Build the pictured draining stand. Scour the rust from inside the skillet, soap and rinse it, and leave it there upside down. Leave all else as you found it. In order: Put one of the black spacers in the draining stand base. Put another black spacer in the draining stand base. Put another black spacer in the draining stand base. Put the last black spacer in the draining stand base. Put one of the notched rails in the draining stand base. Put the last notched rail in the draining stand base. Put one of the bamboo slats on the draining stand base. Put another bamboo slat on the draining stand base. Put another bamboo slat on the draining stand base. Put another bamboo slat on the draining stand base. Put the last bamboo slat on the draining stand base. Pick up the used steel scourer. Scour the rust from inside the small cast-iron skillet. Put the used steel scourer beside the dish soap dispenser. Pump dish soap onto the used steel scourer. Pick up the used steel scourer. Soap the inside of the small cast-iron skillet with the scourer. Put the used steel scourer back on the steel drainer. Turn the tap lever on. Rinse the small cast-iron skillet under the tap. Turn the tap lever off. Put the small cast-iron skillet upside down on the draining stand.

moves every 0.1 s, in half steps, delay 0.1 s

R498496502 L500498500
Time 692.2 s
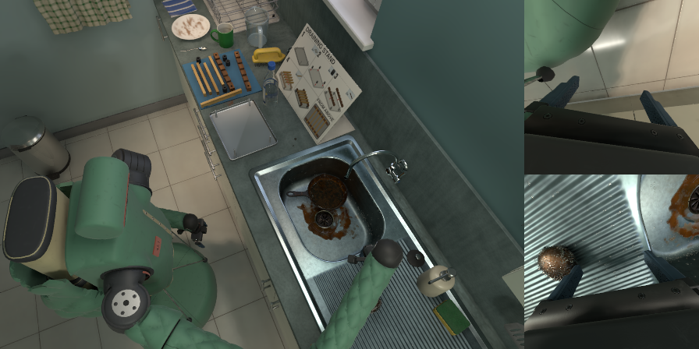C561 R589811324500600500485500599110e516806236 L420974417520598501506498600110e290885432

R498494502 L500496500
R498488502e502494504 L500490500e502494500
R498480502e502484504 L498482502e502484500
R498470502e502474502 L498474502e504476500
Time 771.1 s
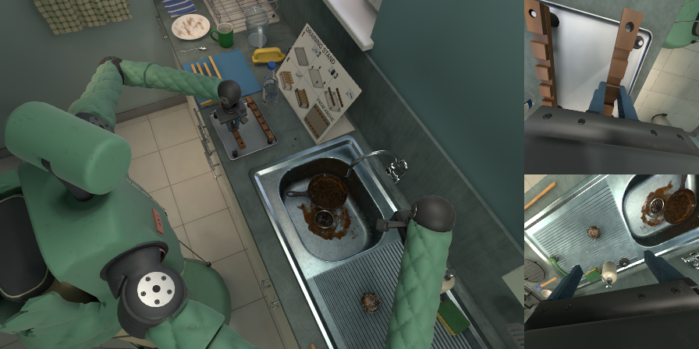C561 R589733322500600500486500599110e548727213 L471799471500600500408500460021e352759511

hold
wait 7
L479502497
L460506496
L457508495
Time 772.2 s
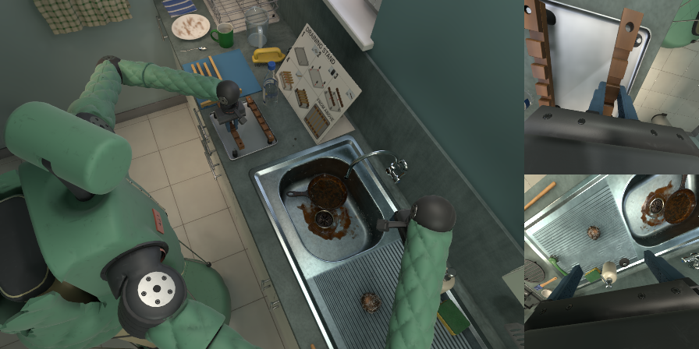C561 R589733322500600500486500599110e548727213 L467800470500600500408500460021e347757511

L469508496501500502500
L481512498
L493516499
L498520501
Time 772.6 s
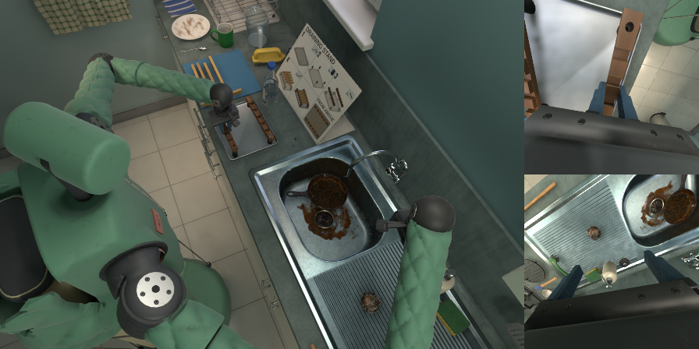C561 R589733322500600500486500599110e548727213 L463803470499600501408500460021e344755511

L500522500
L497522499
L496516497e507506501
L497508499e507504501
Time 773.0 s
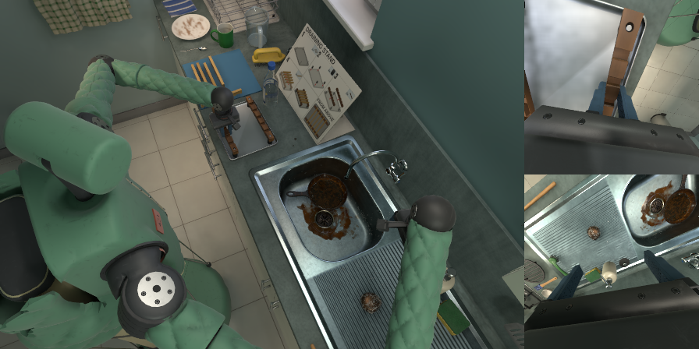C561 R589733322500600500486500599110e548727213 L463808470499600501408500460022e344756511

hold
hold
hold
L498498501
hold
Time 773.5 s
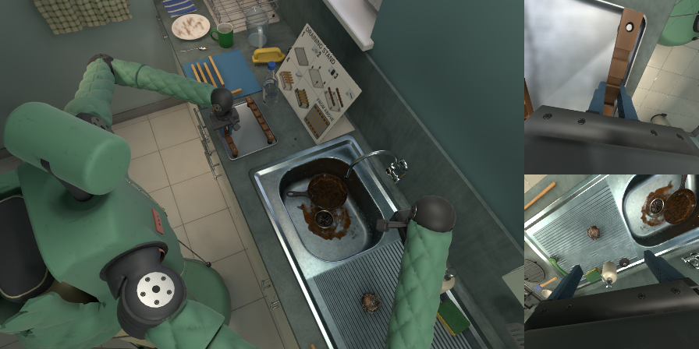C561 R589733322500600500486500599110e548727213 L463808470499600501408500460021e344756511

L497498499
hold
L497496499
hold
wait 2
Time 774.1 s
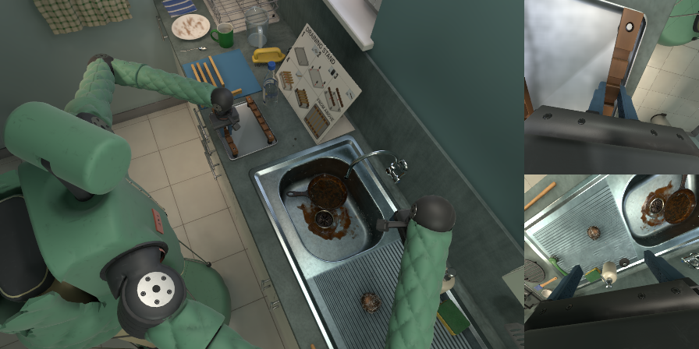C561 R589733322500600500486500599110e548727213 L463808470499600501408500460021e344756511

L499498498500500500519
hold
hold
hold
hold
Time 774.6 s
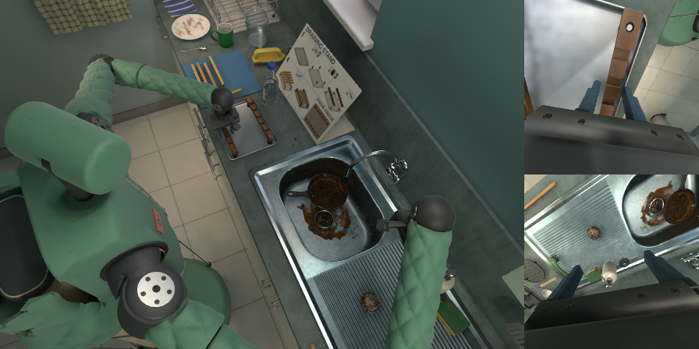C561 R589733322500600500486500599110e548727213 L463808470499600501408500460040e344756511

L497484499
L497462499
L497446504
L496438509500502500497
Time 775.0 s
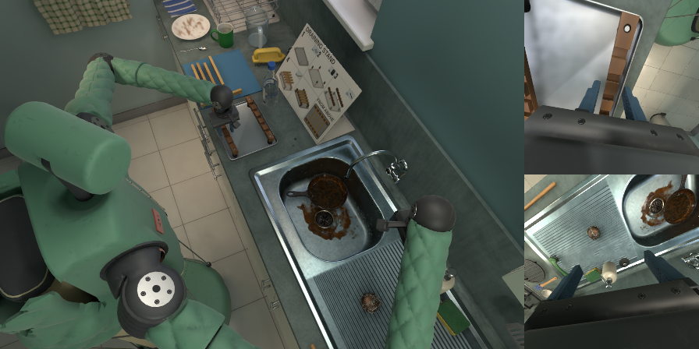C561 R589733322500600500486500599110e548727213 L463802470499600501408500460040e344754512

L491450522499518498500
L486472543500540500500
L481494559500554500497
L480502571500562500494
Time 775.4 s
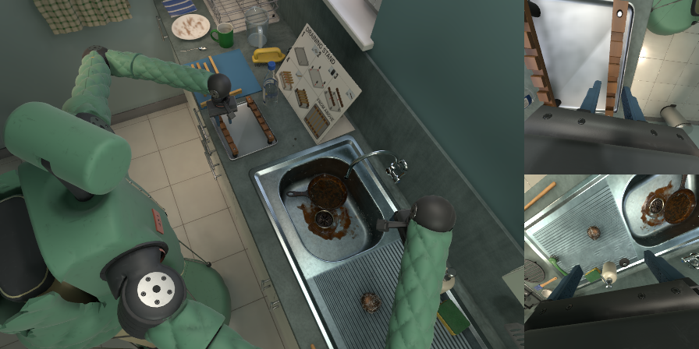C561 R589733322500600500486500599110e548727213 L460796478500600501401500484034e339745514

L479506574500562500500
L477508574500564500500
L477508574500564500500
L477506574500564500495
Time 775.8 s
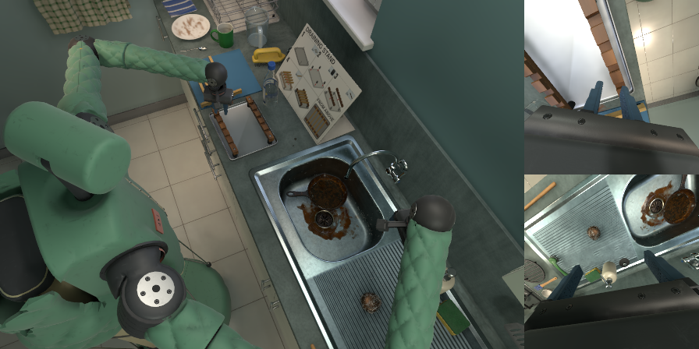C561 R589733322500600500486500599110e548727213 L456798494500600500405500530031e332734514

L477506574500564500500
L476506573500564500497
L478506572500564500500
L478506572500562500500
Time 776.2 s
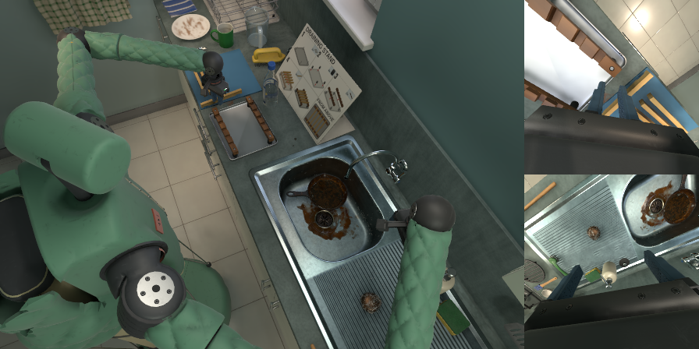C561 R589733322500600500486500599110e548727213 L452800510500600500429500570023e326726514

L483506563502554499500
L485504550502546499500
L490500530500528500500
L493498513500512500500
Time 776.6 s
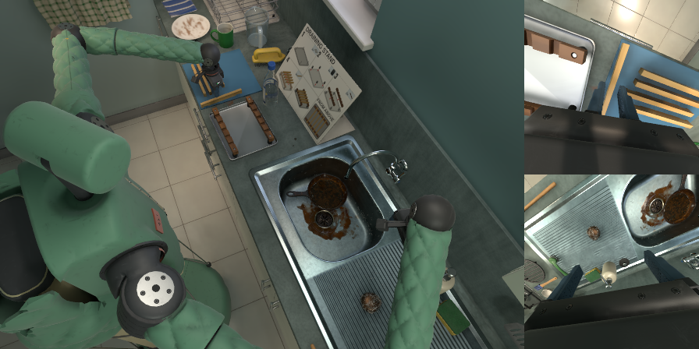C561 R589733322500600500486500599110e548727213 L449801521500600500455500589023e324722514

hold
hold
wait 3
L500496496
hold
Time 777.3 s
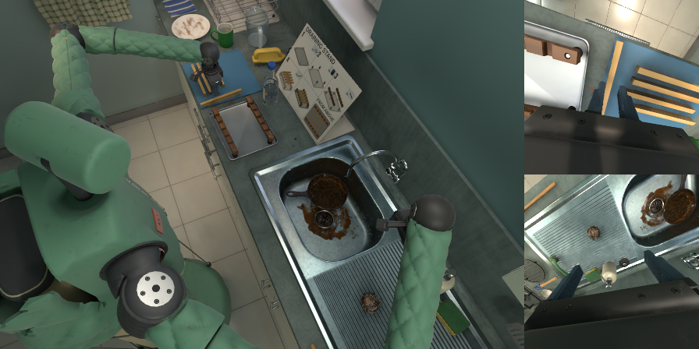C561 R589733322500600500486500599110e548727213 L449801522500600500456500590023e324722514

hold
hold
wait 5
L498516496
L497538495
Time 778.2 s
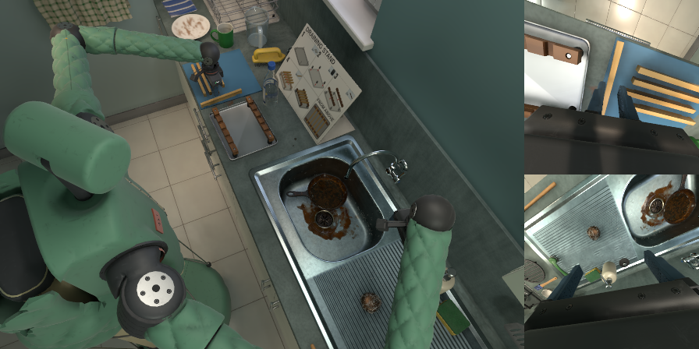C561 R589733322500600500486500599110e548727213 L449802521500600500456500590023e324723514

L497544495500502500500
L499534498
L499528498
L498526496
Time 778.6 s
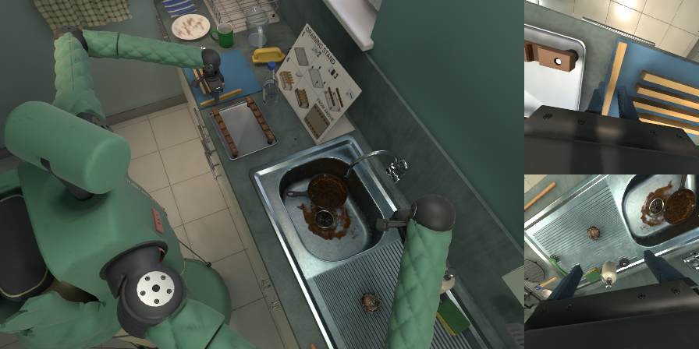C561 R589733322500600500486500599110e548727213 L449811521500600500457500590023e325727513

L498516496
hold
L499496498
L499496498502500499477
L499496498
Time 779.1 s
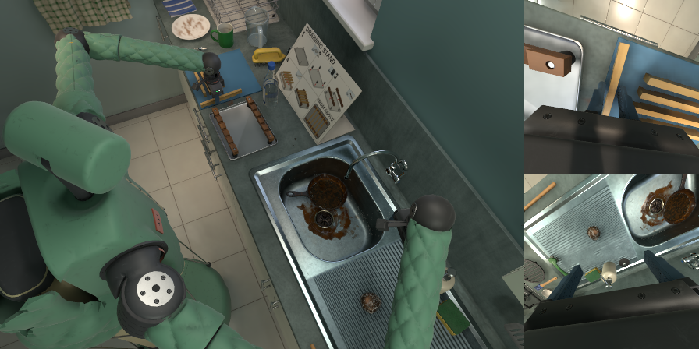C561 R589733322500600500486500599110e548727213 L449813521500600500457500590023e326728513

hold
hold
hold
hold
L498474496
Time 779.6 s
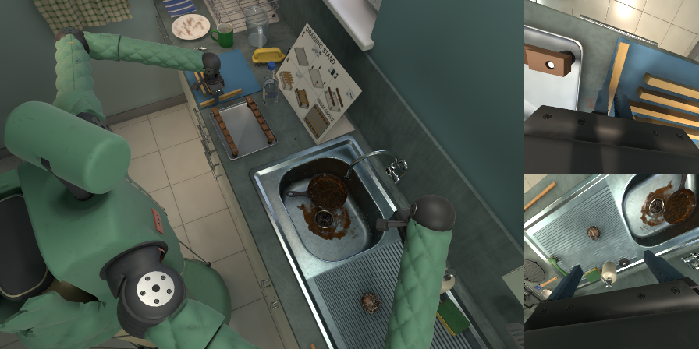C561 R589733322500600500486500599110e548727213 L449813521500600500457500590011e326727513

L502450495
L507428483
L516426465
L529438443
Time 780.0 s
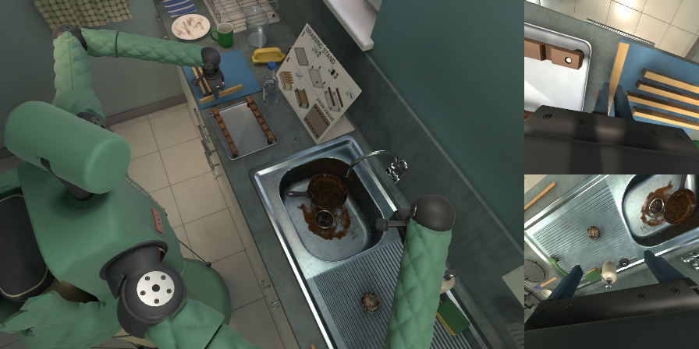C561 R589733322500600500486500599110e548727213 L451801517501600500457500590011e325724514

L540464421
L548482410500502500500e560568508
L550494405
L548498406500502500500
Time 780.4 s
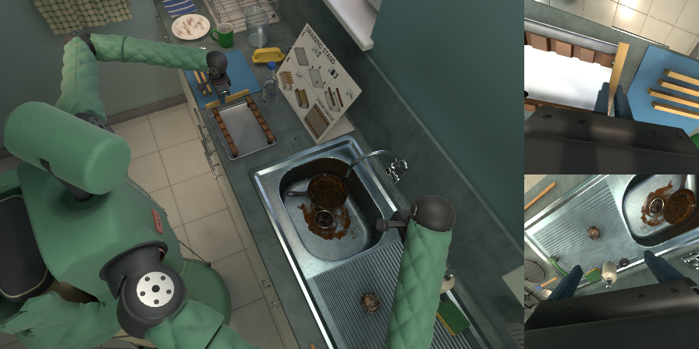C561 R589733322500600500486500599110e548727213 L460797500500600501457500590011e334735515

L548500404498502501500
L548498404
L551498402500502500500
L550500405
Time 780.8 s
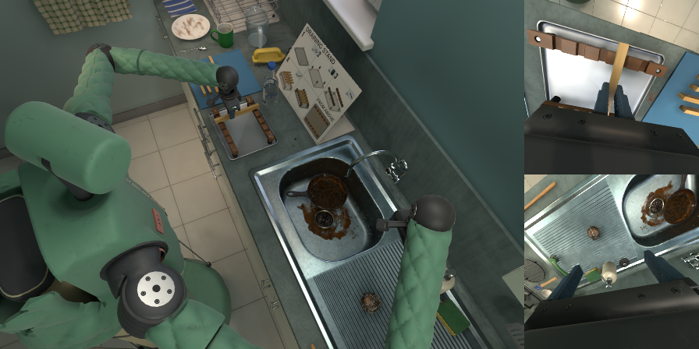C561 R589733322500600500486500599110e548727213 L471797480500600500459500591011e350751514

L548500408500502500500
L541498418499504498500
L533498434
L517498462
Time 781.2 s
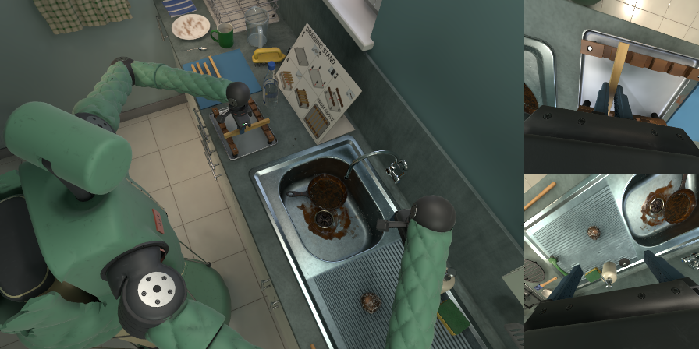C561 R589733322500600500486500599110e548727213 L480797463500600500460500592011e365763512

L503498485
hold
L496498502
hold
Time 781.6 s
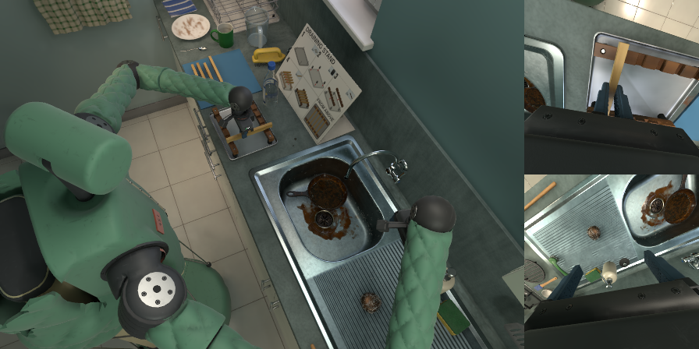C561 R589733322500600500486500599110e548727213 L481797461500600500460500592011e367764511

hold
L498498501
L497498504
hold
hold
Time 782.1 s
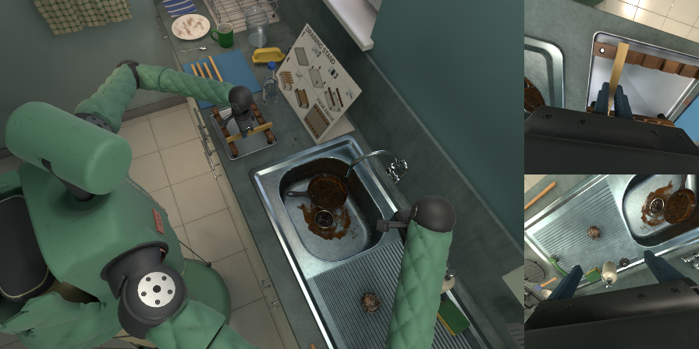C561 R589733322500600500486500599110e548727213 L481797462500600500460500592011e366763511

hold
hold
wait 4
L496516497
L495532496
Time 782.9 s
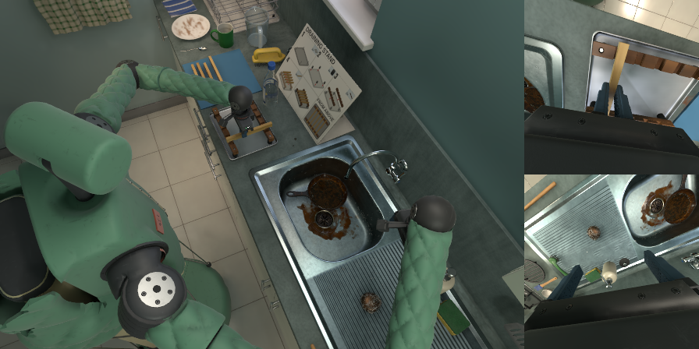C561 R589733322500600500486500599110e548727213 L481798462500600500460500592011e366764511

L495528496
L496512500500500500500
L496502502
L496502505
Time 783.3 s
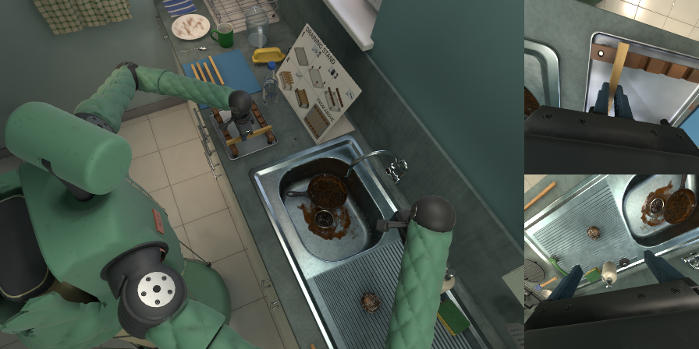C561 R589733322500600500486500599110e548727213 L481802461501600500460500592011e365765510

L496502505
L494502505
L496506502
L497510499
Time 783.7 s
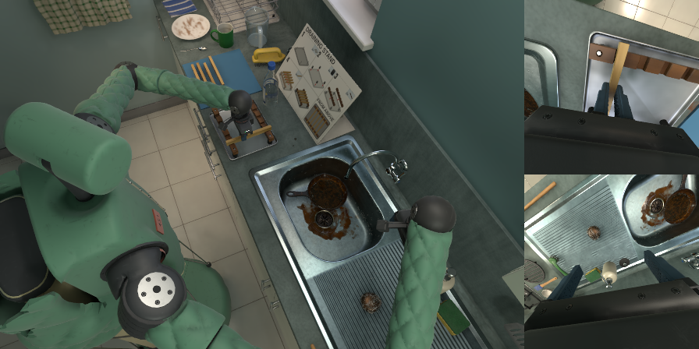C561 R589733322500600500486500599110e548727213 L480803462500600500460500592011e365765510

L499512498
L499506498
L500502500
L501502502
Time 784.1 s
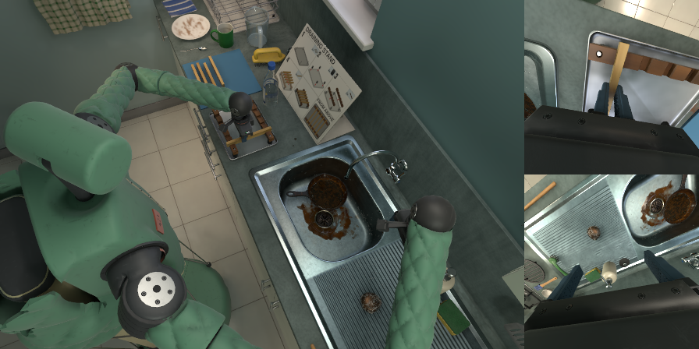C561 R589733322500600500486500599110e548727213 L481805462500600500460500592011e365766510

L503502501
L504502503
L500506500
L496504500
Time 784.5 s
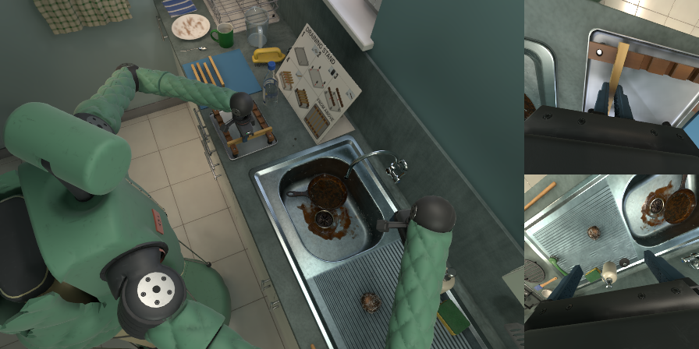C561 R589733322500600500486500599110e548727213 L481806462500600500460500592011e365766510

hold
hold
hold
L498498501
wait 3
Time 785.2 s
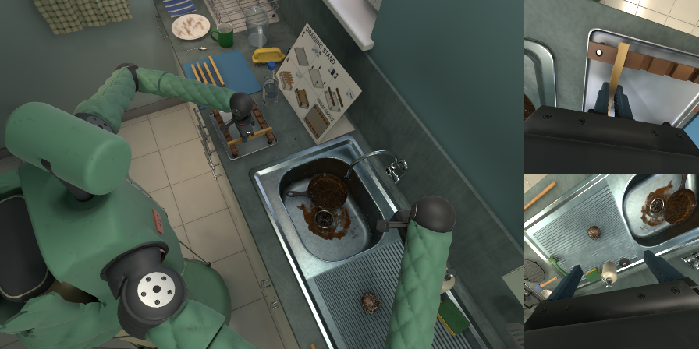C561 R589733322500600500486500599110e548727213 L481806462500600500460500592011e365766510

hold
hold
hold
hold
L497498499500500500511
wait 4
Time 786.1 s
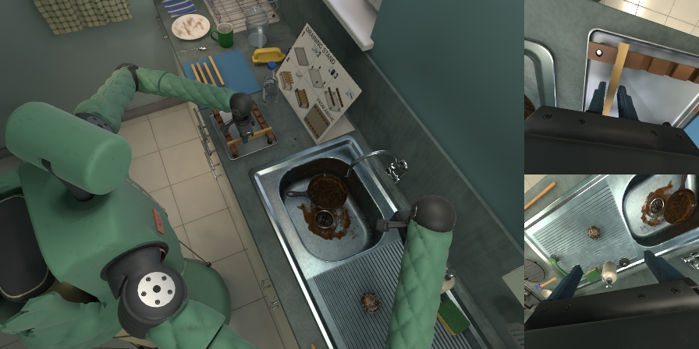C561 R589733322500600500486500599110e548727213 L481806462500600500460500592022e365766510

L497482499
L496460500
L490446512500494500500
L484446531500484500500
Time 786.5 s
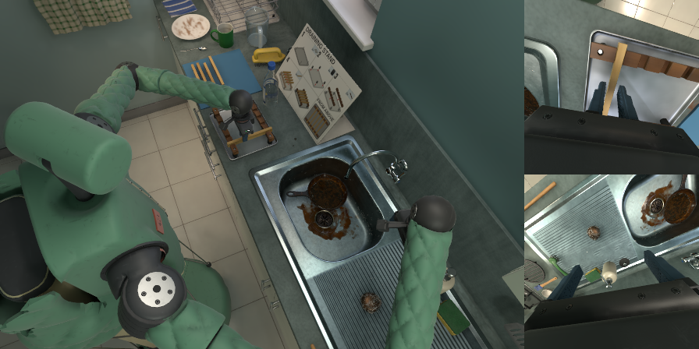C561 R589733322500600500486500599110e548727213 L480799463500600500459500591022e365764511

L474464558500470500500
L463488582500458500500
L455502597500452500500
L453506602500450500500
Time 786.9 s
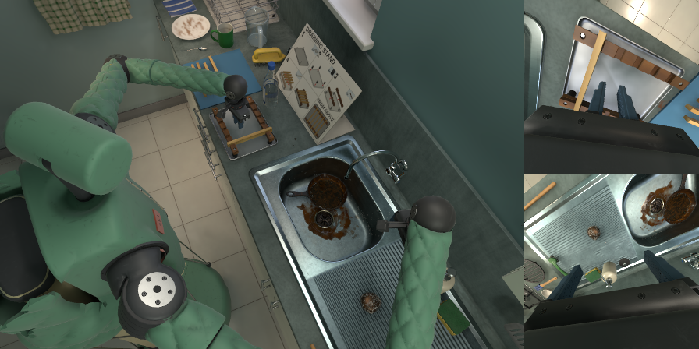C561 R589733322500600500486500599110e548727213 L474796478500600500435500576022e353755513

L454506600500448500500
L458506598500450500500
L455506601500448500500
L455504601500448500500
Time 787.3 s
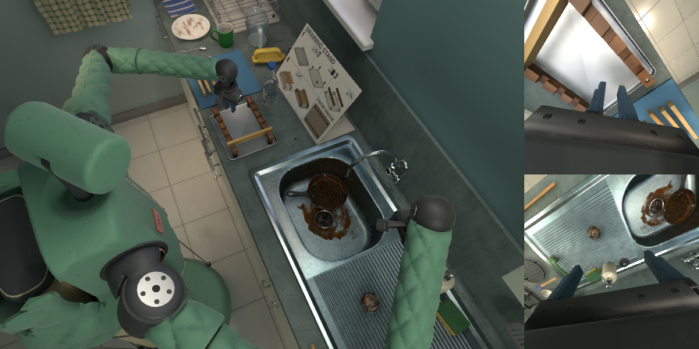C561 R589733322500600500486500599110e548727213 L465797500500600500412500547022e339744514

L456504599500448500500
L455504597502450499500
L454504600503450501500
L456504599501450502500
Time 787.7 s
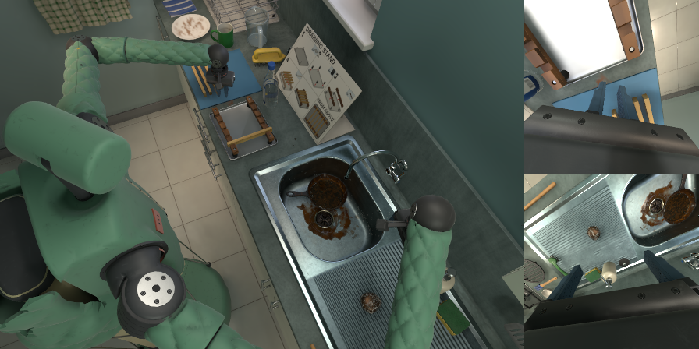C561 R589733322500600500486500599110e548727213 L456799521500600500401500512022e329733514

L457506596500450500500
L456504599502448499500
L459502591502452499500
L464502579502458499500
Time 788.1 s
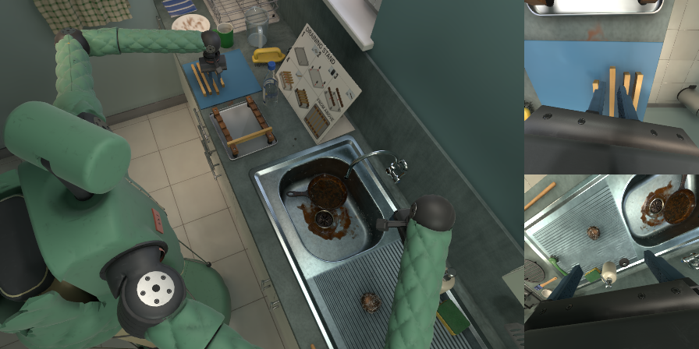C561 R589733322500600500486500599110e548727213 L447801542500600500403500475022e325726513

L475500553500472500500
L488498520
L496496502
hold
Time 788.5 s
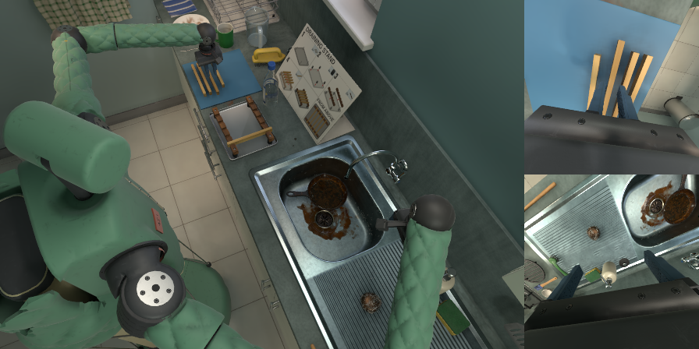C561 R589733322500600500486500599110e548727213 L444801549500600499407500463022e324725513

hold
hold
L498496496
L499496494
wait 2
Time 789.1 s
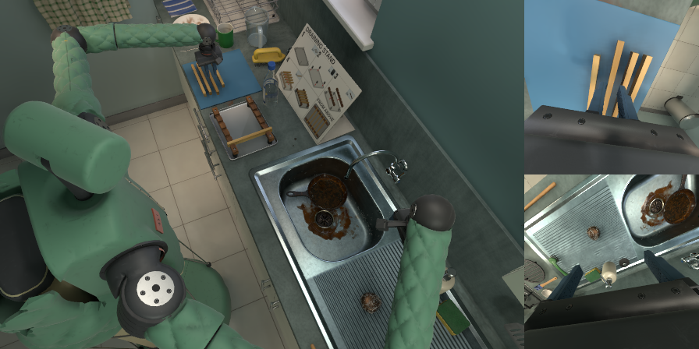C561 R589733322500600500486500599110e548727213 L444801548500600499407500463022e324725513

hold
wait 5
L500516496
L499536494502498499500
L499542494
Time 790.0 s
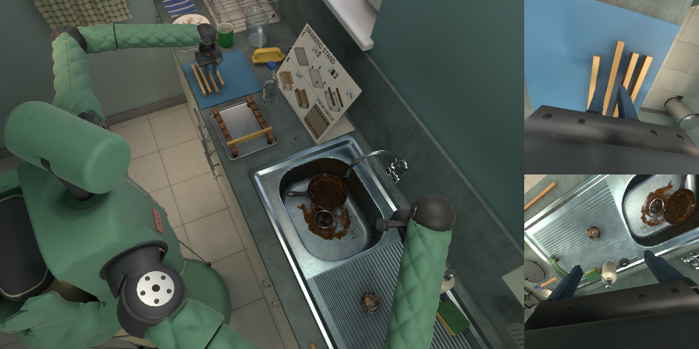C561 R589733322500600500486500599110e548727213 L444804548500600500407500463022e324727513

L498534496
L499530498e516528501
L497526499
L498514496
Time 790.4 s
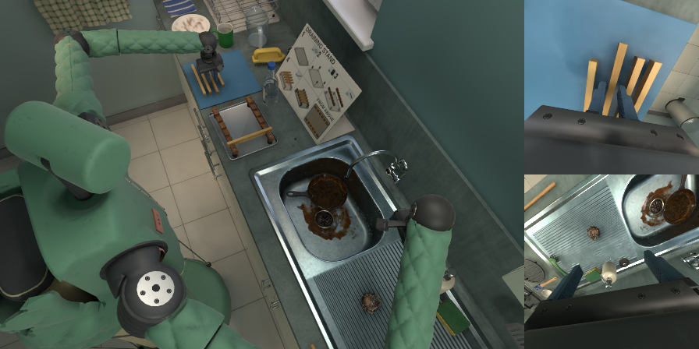C561 R589733322500600500486500599110e548727213 L444812548500600500407500463022e325729513

L498502496
hold
L499496498500500500478
hold
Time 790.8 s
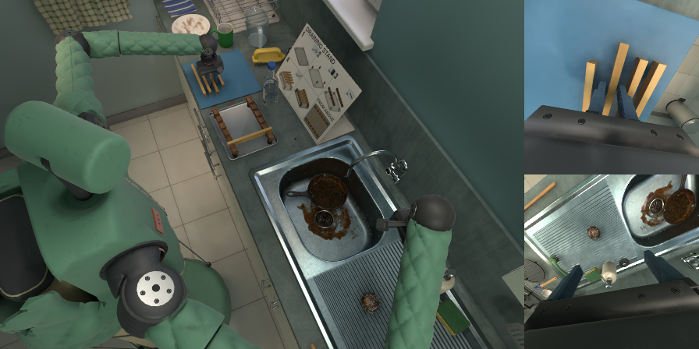C561 R589733322500600500486500599110e548727213 L444813548500600500407500463022e325730513

hold
hold
hold
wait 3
L498472496
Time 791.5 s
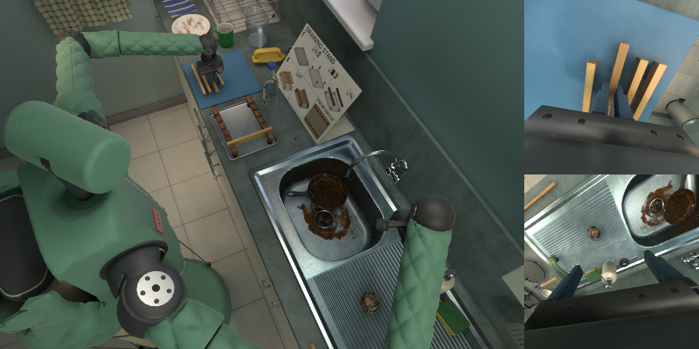C561 R589733322500600500486500599110e548727213 L444813548500600500407500463011e325730513

L501446493
L507426478
L515422459501504502500
L525440431501524502500
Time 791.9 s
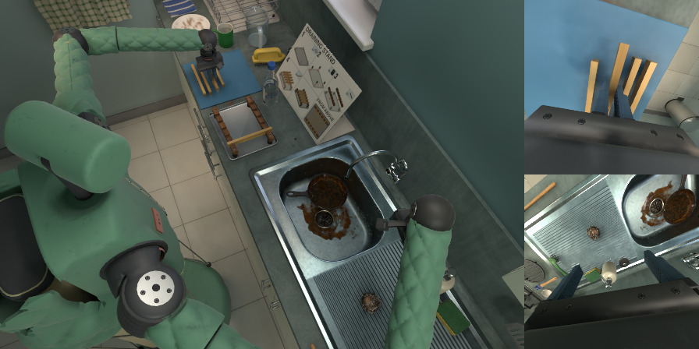C561 R589733322500600500486500599110e548727213 L445803545500600500407500463011e324725513

L535466410500546500500
L541488400499558498500
L543496395500564500500
L541498396500564500500
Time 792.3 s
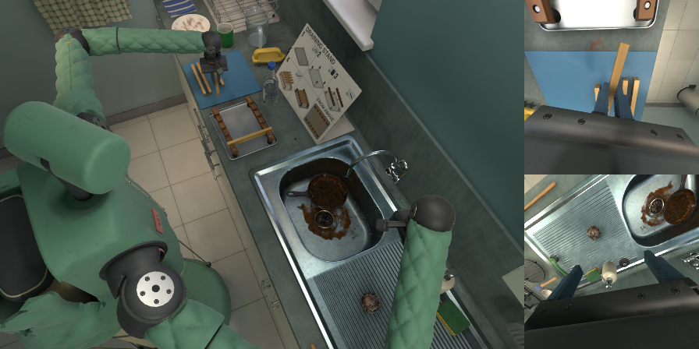C561 R589733322500600500486500599110e548727213 L453797527500600501400500496011e328731514

L542498393500564500500
L543498391498564501500
L543498395498562501500
L542500393500564500500
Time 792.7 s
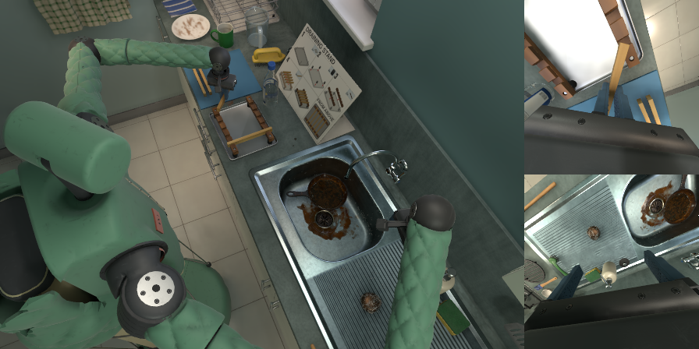C561 R589733322500600500486500599110e548727213 L462797505500600500409500542011e337743514

L543498395500562500500
L543498395500562500500
L540498399500560500500
L537498409499556498500
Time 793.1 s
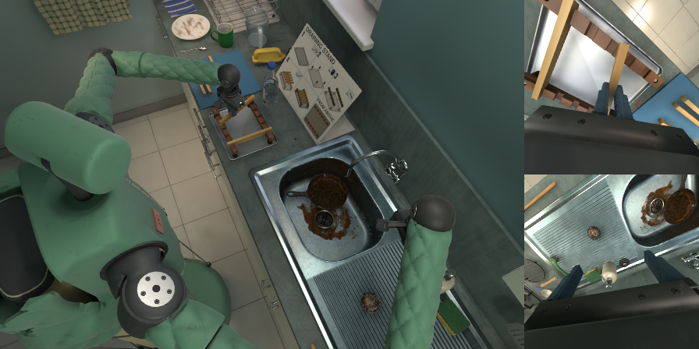C561 R589733322500600500486500599110e548727213 L472797483500600501437500578011e351755513

L529498425497544499500e565536496
L515498459498524501500
hold
L497498499
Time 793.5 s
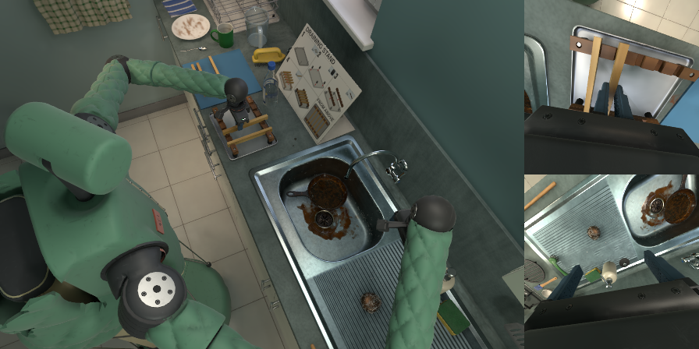C561 R589733322500600500486500599110e548727213 L477797470500600500460500592011e359759513

hold
hold
hold
L498498501
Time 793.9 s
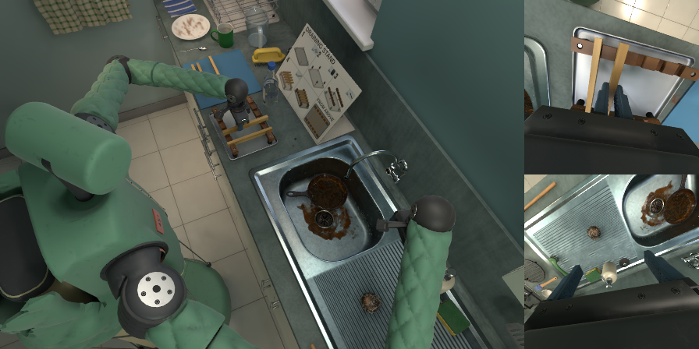C561 R589733322500600500486500599110e548727213 L477797470500600500460500591011e359759513

L497500504
hold
hold
hold
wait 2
